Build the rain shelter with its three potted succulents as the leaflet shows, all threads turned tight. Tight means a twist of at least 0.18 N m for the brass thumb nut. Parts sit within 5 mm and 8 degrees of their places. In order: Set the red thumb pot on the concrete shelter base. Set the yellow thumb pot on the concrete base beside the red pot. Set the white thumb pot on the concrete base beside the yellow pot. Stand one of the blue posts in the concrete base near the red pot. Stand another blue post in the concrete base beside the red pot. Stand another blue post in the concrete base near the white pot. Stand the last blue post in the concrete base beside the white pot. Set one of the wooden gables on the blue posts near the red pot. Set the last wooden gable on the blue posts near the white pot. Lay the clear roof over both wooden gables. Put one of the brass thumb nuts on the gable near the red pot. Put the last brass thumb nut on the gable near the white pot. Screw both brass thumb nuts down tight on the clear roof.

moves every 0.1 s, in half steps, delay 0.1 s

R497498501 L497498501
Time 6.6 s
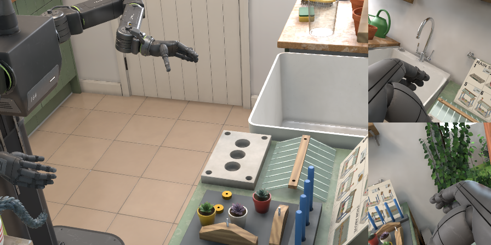C532 R401693509582543538549481415081t513490603i518589604m503590605r489590602l476588586e283669533 L481693632550543425414512450081t513510603i518411604m503410605r489410602l476412586e435674728

B503500500
B512500500
B524501500
B536501500
B546501500
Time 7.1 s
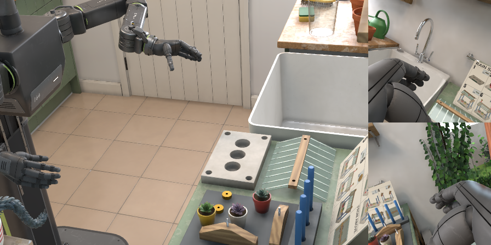C532 R406693508582543538549480415081t513490603i518589604m503590605r489590602l476588586e287669532 L486692631550542425414513450081t513510603i518411604m503410605r489410602l476412586e440674727

B554501500
B559501500
L501500503 B561501500
B560501500
B556502500
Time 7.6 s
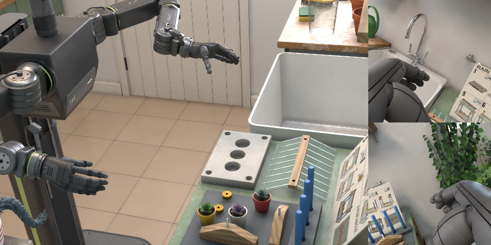C532 R435693500582543538549481415081t513490603i518589604m503590605r489590602l476588586e314669524 L515693623550543425414512450081t513510603i518411604m503410605r489410602l476412586e466674719

B549501500
B541501500
L492496503 B530501500
B518501499
R494498504
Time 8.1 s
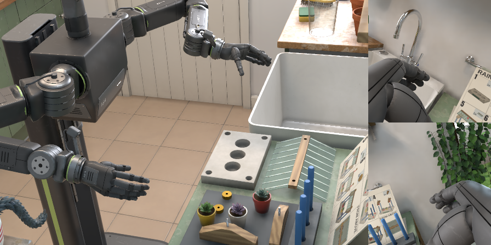C532 R456694494582544538549481415081t513490603i518589604m503590605r489590602l476588586e337668518 L536693617550543425414512450081t513510603i518411604m503410605r489410602l476412586e489674713

hold
hold
hold
hold
hold
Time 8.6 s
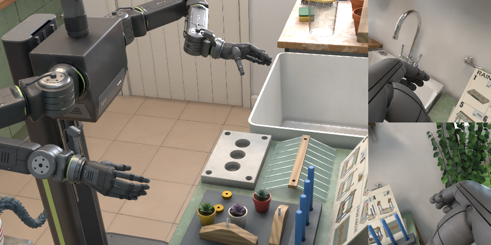C532 R456693494582543538549481415081t513490603i518589604m503590605r489590602l476588586e338669518 L536693617550543425414512450081t513510603i518411604m503410605r489410602l476412586e490674712

hold
hold
hold
hold
Ri501500500r500487501l500496502
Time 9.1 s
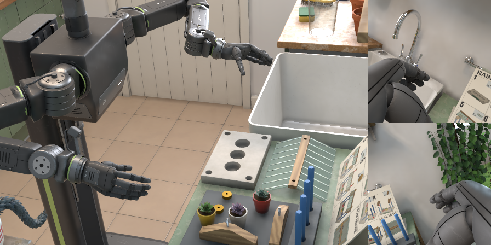C532 R456693494582543538549481415081t513490603i518589604m503590605r489590602l476588586e338669518 L536693617550543425414512450081t513510603i518411604m503410605r489410602l476412586e491674712

Ri502500500m501500500r500463494l502476506
Rm502500500r502448471l505451493
Rr502460456l506451469
Rr502484464l504473462
Rr501497484l501494472
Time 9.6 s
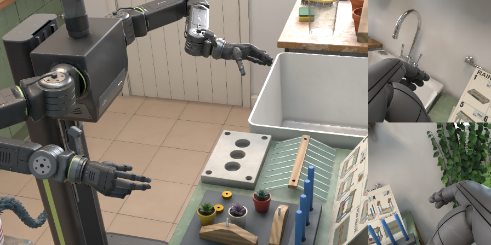C532 R456693494582543538549481415081t513490603i520589604m505590605r491534567l482533569e338669518 L537693617550543425414512450081t513510603i518411604m503410605r489410602l476412586e491674712

Rl500500491
Rr500499496l500500496
R499498502501500498500r500500496
R502492505506500496500
R510484508514498493500
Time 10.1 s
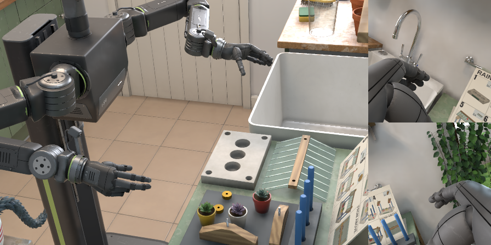C532 R456693494582543538549481415081t513489603i520589604m505590605r492534556l482533551e338669518 L537693617550543425414512450081t513510603i518411604m503410605r489410602l476412586e491674712

R518472514525498487500
R525460519536496482500
R532446522547494476500
R536434524558494470500
R540422523569494466500e525508467
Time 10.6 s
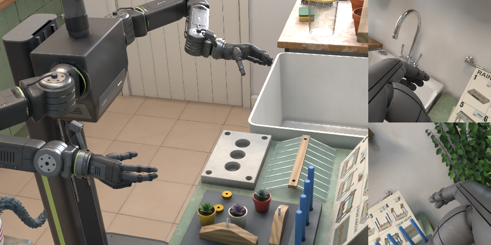C532 R461686497584525547550494414081t513489603i520589604m505590605r492534555l482533550e340669515 L537693617550543425414512450081t513510603i518411604m503410605r489410602l476412586e491674712

R540410523578492463500e530512469
R542402520588492461500e538502462
R541398515597492460500
R540398508605490462500
R539402501611490464500e546506458
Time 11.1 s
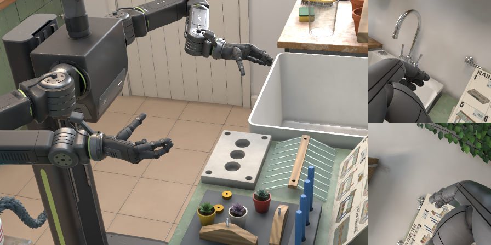C532 R470666501582474552557529423081t513489603i520589604m505590605r492534555l482533550e346670508 L537693617550543425414512450081t513510603i518411604m503410605r489410602l476412586e491674712

R539408495618488467500e548510457
R541418491623488471500e553506457
R541434489627486477500e556504459
R542450492629486482500e560506460
R545468497629484491500e561506463
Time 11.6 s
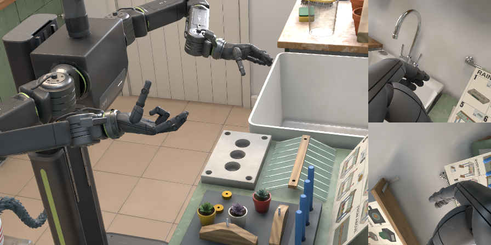C532 R478648498569429516572562469081t513489603i520589604m505590605r492534555l482533550e356671500 L537693617550543425414512450081t513510603i518411604m503410605r489410602l476412586e491674712

R547484507628482499500e560506465
R546500519623480506500e561502469
R545512532618478513500e557500472
R542522546612478519500e557502474
R537526557603476524500
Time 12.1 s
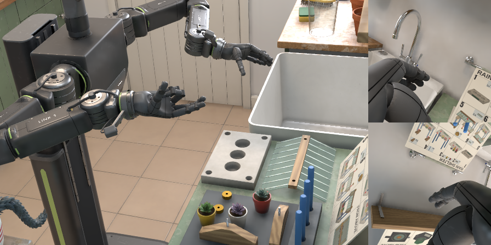C532 R487646499571440464570562535081t513489603i520589604m505590605r492534555l482533550e368671493 L537693617550543425414512450081t513510603i518411604m503410605r489410602l476412586e491674712

R530530567594476529500
R524528573583474528500
R516526576575476529500
R508522573564476529500
R503518566552478526500
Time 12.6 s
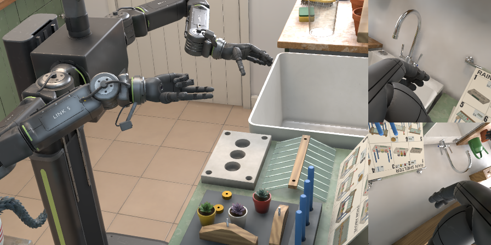C532 R494653511586482451552538577081t513489603i520589604m505590605r492534555l482533550e378672489 L537693617550543425414512450081t513510603i518411604m503410605r489410602l476412586e490674712

R500514556541482521500
R499510545531486515500
R498506532521490511500
R497502518
hold
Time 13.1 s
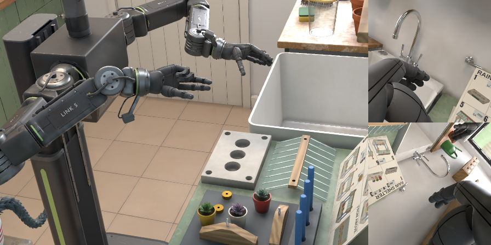C532 R494657521591505459539523589081t513489603i520589604m505590605r492534555l482533550e383672488 L537693617550543425414512450081t513510603i518411604m503410605r489410602l476412586e490674712

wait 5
R497498503
hold
hold
hold
hold
R503502499501500503500
R518516492507498509500
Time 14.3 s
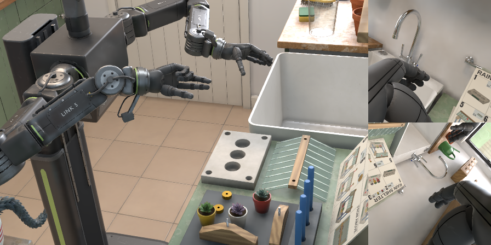C532 R494657522591506460538522590081t513489603i520589604m505590605r492534555l482533550e383672488 L537693617550543425414512450081t513510603i518411604m503410605r489410602l476412586e490674712

R545540486516496524500
R573572485524492541500
R599604492530486558500
R614632509533478572500
R615648531532470579500
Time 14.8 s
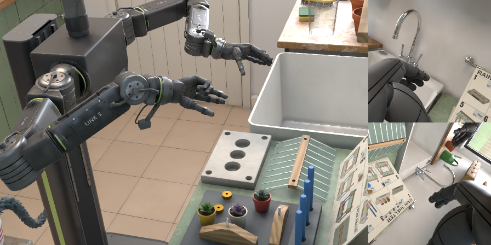C532 R506670519589532467529518594081t513489603i520589604m505590605r492534555l482533550e394673486 L536693617550543425414512450081t513510603i518411604m503410605r489410602l476412586e490674712

R608650552529462581500
R594638565527460576500e659446539 Le502500501
R579612570522460568500e644420549
R564582559516468554500e627410555
R551554543511474541500e608434558
